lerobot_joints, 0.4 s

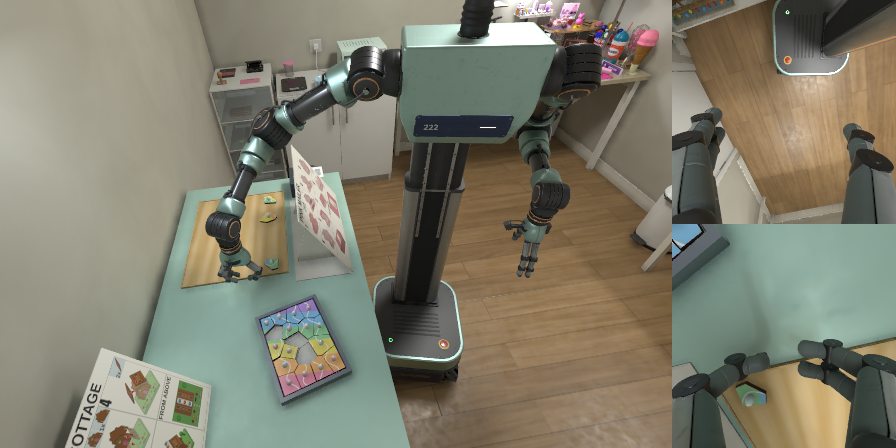R joints -18 60 75 65 -65 73, 313 -611 56, 0 0 -100, 5 -100 0, 27, tips 0 -23 129, 12 21 131, -12 21 130. L joints -46 7 135 6 -88 1, 172 242 85, 0 -3 -100, -100 7 0, 126, tips 0 75 145, 12 -74 147, -12 -74 147. Torso joints 869. Base. Camera 946 -198 930, -71 -12 -69, -12 99 -5
{"right_j1.pos": -18.0, "right_j2.pos": 59.7, "right_j3.pos": 75.0, "right_j4.pos": 64.9, "right_j5.pos": -65.1, "right_j6.pos": 72.8, "right_grip.pos": 21, "right_thumb_x.pos": 0.0, "right_thumb_y.pos": -22.7, "right_thumb_z.pos": 129.0, "right_index_x.pos": 11.5, "right_index_y.pos": 21.1, "right_index_z.pos": 130.7, "right_middle_x.pos": -11.5, "right_middle_y.pos": 20.9, "right_middle_z.pos": 130.3, "left_j1.pos": -46.5, "left_j2.pos": 6.6, "left_j3.pos": 135.1, "left_j4.pos": 6.5, "left_j5.pos": -88.5, "left_j6.pos": 0.7, "left_grip.pos": 100, "left_thumb_x.pos": 0.0, "left_thumb_y.pos": 75.1, "left_thumb_z.pos": 145.4, "left_index_x.pos": 11.5, "left_index_y.pos": -74.1, "left_index_z.pos": 146.5, "left_middle_x.pos": -11.5, "left_middle_y.pos": -74.1, "left_middle_z.pos": 146.5, "t1.pos": 869.4, "forward.pos": 0.0, "left.pos": 0.0, "turn_left.pos": 0.0}

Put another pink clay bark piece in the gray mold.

{"right_j1.pos": -20.9, "right_j2.pos": 60.9, "right_j3.pos": 75.3, "right_j4.pos": 66.8, "right_j5.pos": -62.7, "right_j6.pos": 74.6, "right_grip.pos": 21, "right_thumb_x.pos": 0.0, "right_thumb_y.pos": -22.6, "right_thumb_z.pos": 129.0, "right_index_x.pos": 11.5, "right_index_y.pos": 21.2, "right_index_z.pos": 130.6, "right_middle_x.pos": -11.5, "right_middle_y.pos": 21.0, "right_middle_z.pos": 130.3, "left_j1.pos": -46.5, "left_j2.pos": 6.5, "left_j3.pos": 135.1, "left_j4.pos": 6.4, "left_j5.pos": -88.5, "left_j6.pos": 0.7, "left_grip.pos": 100, "left_thumb_x.pos": 0.0, "left_thumb_y.pos": 75.2, "left_thumb_z.pos": 145.4, "left_index_x.pos": 11.5, "left_index_y.pos": -74.1, "left_index_z.pos": 146.5, "left_middle_x.pos": -11.5, "left_middle_y.pos": -74.1, "left_middle_z.pos": 146.5, "t1.pos": 869.4, "forward.pos": -0.2, "left.pos": 0.1, "turn_left.pos": 0.0}
